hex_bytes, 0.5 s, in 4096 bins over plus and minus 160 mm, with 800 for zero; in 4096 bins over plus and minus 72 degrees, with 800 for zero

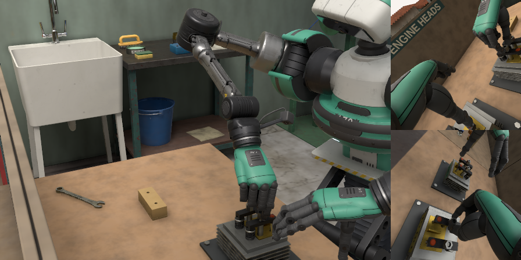R 129 524 823, 0 100 0, 24 0 -97, 3, tips 15 34 124, 16 59 125, 6 45 63, -10 43 56, -22 42 51. L 188 476 653, -35 94 5, 91 35 -22, 96, tips 15 12 123, 21 -106 124, 4 -106 125, -13 -107 122, -28 -104 102. Base. Camera 1441, -1 38 92, 100 2 0

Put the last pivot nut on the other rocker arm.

7EF7F580B801802CADFE7800800800800800800800800800800800800800800800800800800800800800000800800800800800800800800800800800800800800800800800800
